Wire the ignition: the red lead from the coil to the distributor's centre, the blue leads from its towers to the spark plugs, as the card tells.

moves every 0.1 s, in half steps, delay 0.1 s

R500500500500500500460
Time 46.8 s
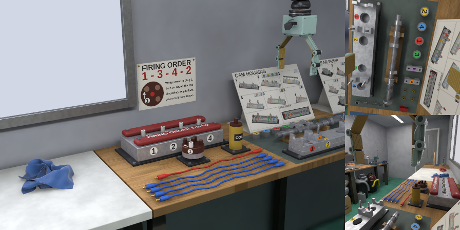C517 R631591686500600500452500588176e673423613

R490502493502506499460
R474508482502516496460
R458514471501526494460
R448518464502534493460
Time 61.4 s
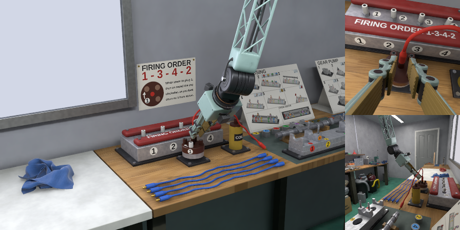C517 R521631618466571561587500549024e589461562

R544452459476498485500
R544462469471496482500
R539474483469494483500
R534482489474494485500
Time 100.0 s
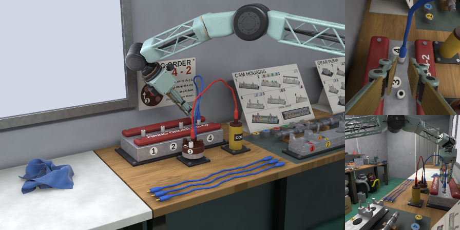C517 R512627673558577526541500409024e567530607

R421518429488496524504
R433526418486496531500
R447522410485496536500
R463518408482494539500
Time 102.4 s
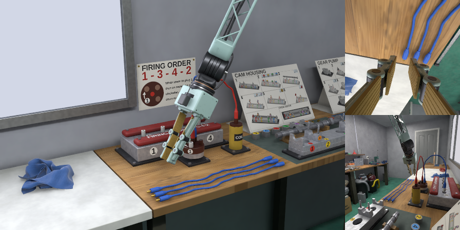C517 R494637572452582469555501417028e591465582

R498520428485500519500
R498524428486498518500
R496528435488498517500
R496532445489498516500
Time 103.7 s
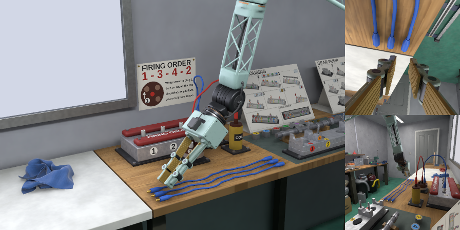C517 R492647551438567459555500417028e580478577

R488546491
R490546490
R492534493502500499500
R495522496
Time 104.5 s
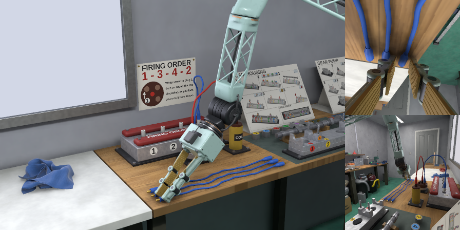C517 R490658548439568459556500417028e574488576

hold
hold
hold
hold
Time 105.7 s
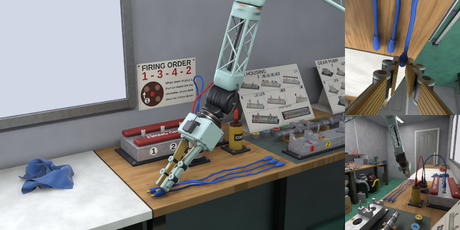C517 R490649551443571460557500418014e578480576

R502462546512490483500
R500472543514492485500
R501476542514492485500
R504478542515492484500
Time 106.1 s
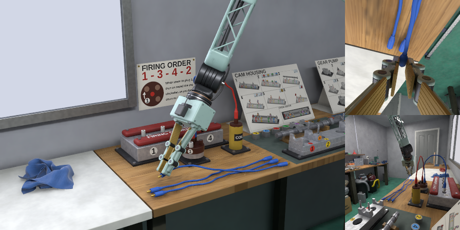C517 R490641561455581462564499423014e585471578

R505482544515492484500
R505484544515494484500
R504486545515494484500
R505486546518494484500
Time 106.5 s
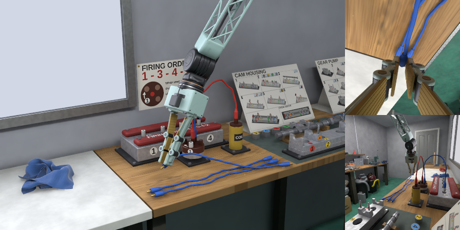C517 R491637570466589468568499426014e588467578

R503486548519494483500
R501482547520494480500
R498480547521496479500
R496480551523496477500
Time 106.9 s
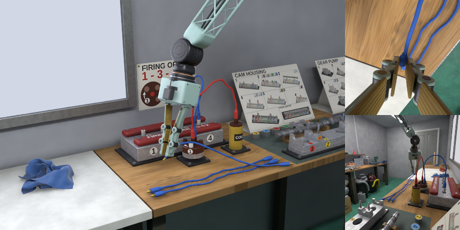C517 R492633581480595478571499430014e588467578

R494476555526494475500
R492474559529494473500
R495476559534496472500
R500478560534498472500
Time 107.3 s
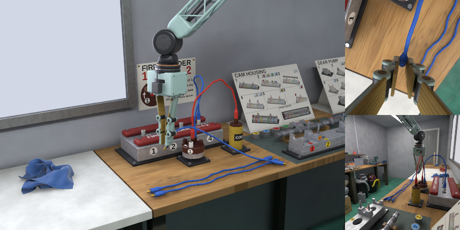C517 R490627593498600495574498432014e585471576

R508482557534498472500
R514488555534496472500
R520492553534498472500
R527496555534498472500
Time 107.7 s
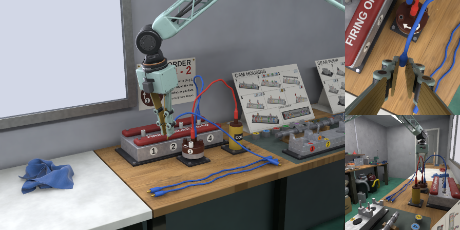C517 R492623606516597517575499433014e578479572

R533500553533498470500
R539506551533498470500
R542512551534498469500
R541520547531498471500
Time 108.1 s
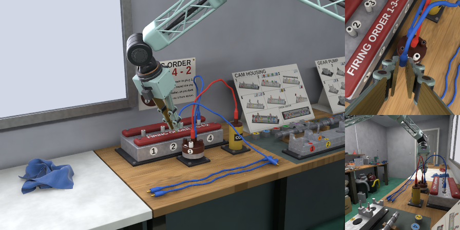C517 R499623618534587537575499433014e572489569

R532530536525498476500
R523534523517498482500
R513534508
R507526500
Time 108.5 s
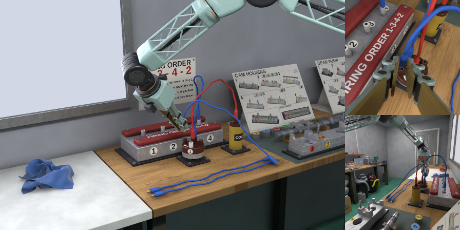C517 R504628625545575549575499434014e566501568

R503512498
R502506499499500498500
hold
hold
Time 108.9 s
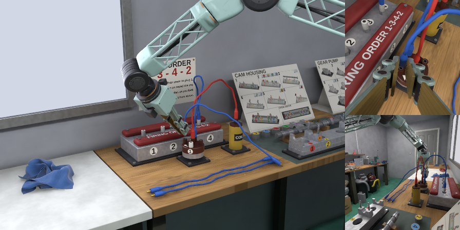C517 R505631625545574550575498434014e564504568

hold
R500506500501500502500
R500512500503500500500
R500516500
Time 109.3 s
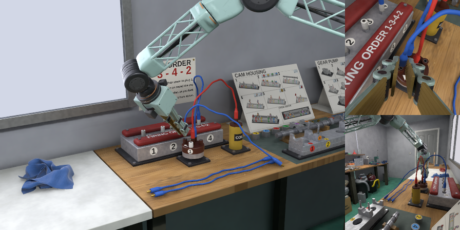C517 R505632625545574550575499434014e564504568

R500516500
R500518500
R500520500498500501500
R500524500497500502500
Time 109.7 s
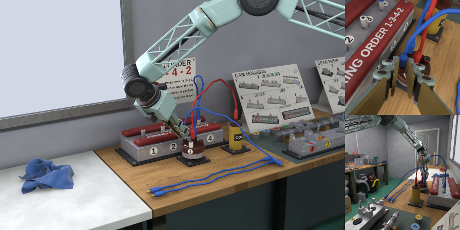C517 R505635625546573551575499434014e563507567

R500526500495500504500
R501534502494500505500
R501538502494500505500
R501536502
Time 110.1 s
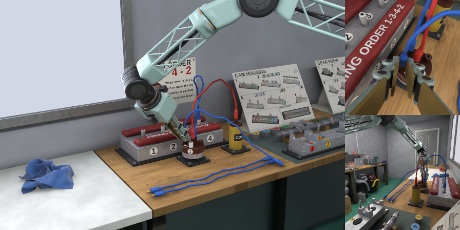C517 R505637625545574550575499434014e563508568

hold
hold
R501532502
R500516500496500501500
R500500500499500498500
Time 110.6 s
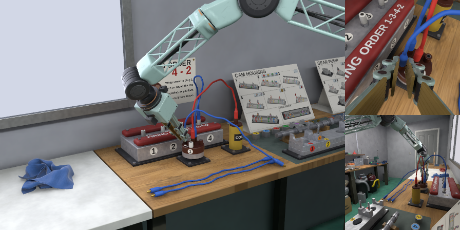C517 R505637625545573551575500434014e563509568

R500496500
hold
hold
R500496500502500499510
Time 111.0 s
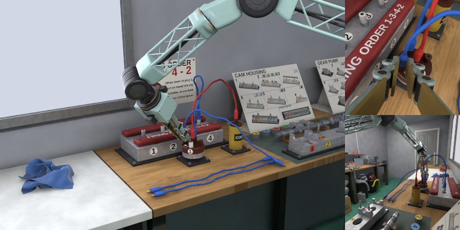C517 R505637625545574550575499434014e563508568

hold
hold
hold
hold
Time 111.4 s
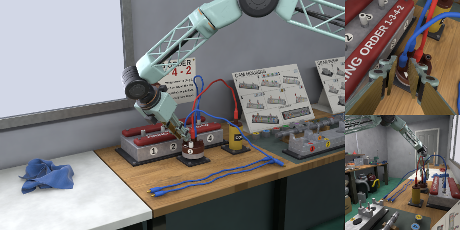C517 R505636625545573551575499434024e563508568

hold
R490484487
R482468473498498501500
R482454456495490504500
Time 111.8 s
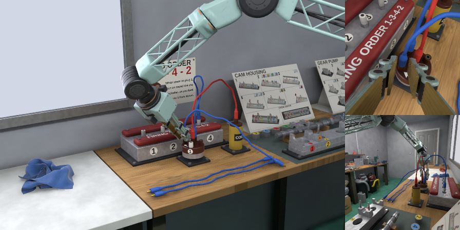C517 R504636625546573551575499434024e563508567

R490452450492482506500
R503458448487474510500
R517472452484470512500
R528480461481470512500
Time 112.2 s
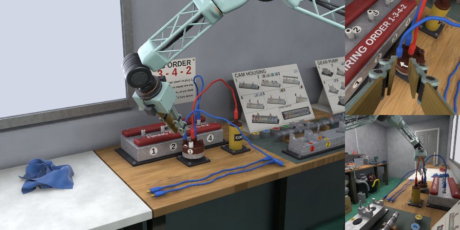C517 R502626614536577552583499444024e568494560

R532484463479470509500
R539488468478470507500
R543490475478470507500
R548492481478470507500
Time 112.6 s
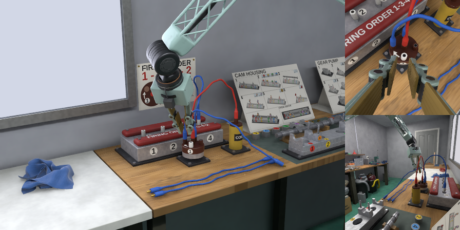C517 R509623606518586549594500466024e581472557

R552492483478470504500
R558494486478470501500
R561494491479470499500
R565494493479468499500
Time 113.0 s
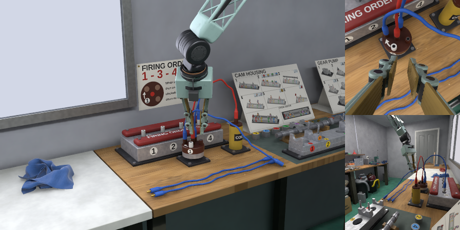C517 R520622602504592539599501489024e594455559

R566494495479468499500
R569494495480468497500
R569496495481468495500
R569498495482468493500
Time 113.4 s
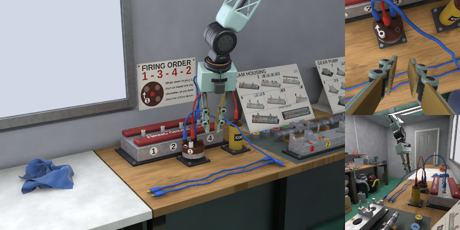C517 R534620600495596527599501514024e607444565

R569500498484468492500
R564504502484468492500
R562510506483468491500
R560512510484466489500
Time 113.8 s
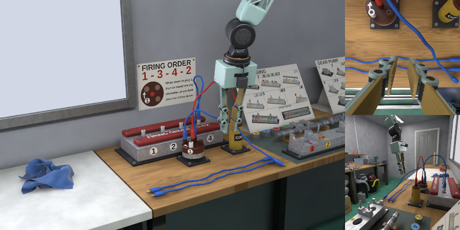C517 R549620599493599515592501538024e616437571

R563514510486466488500
R563514510486466488500
R560514510486466488500
R558514511489466488500
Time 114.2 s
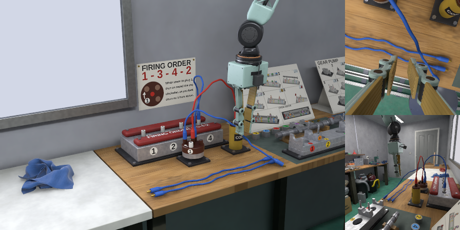C517 R562623601497600504579500561024e620436578

R557514509490468487500
R550514507492472489500
R538510507493478490500
R526506505497484492500
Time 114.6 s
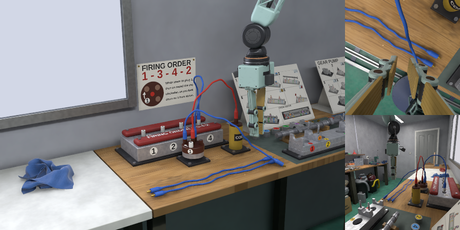C517 R574626603504600496563501578024e622437584

R515504504498490494500
R508504501
R504502502500498497500
hold
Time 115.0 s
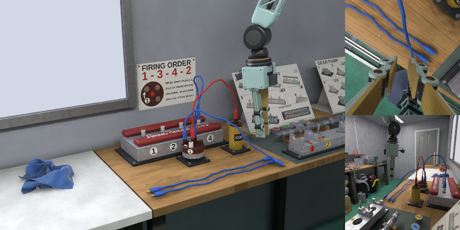C517 R578627604508600494556501583024e621438586

hold
hold
R510510500499494498500
R523520500498486494500
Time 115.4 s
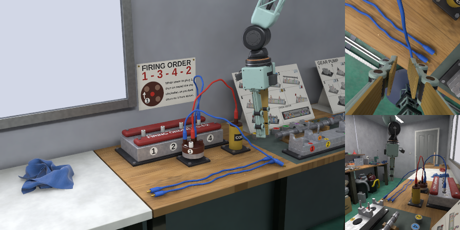C517 R579627604509599494556500583024e621438586

R535532503497478492500
R544540505497472490500
R548546504497470490500
R545548503497472490500
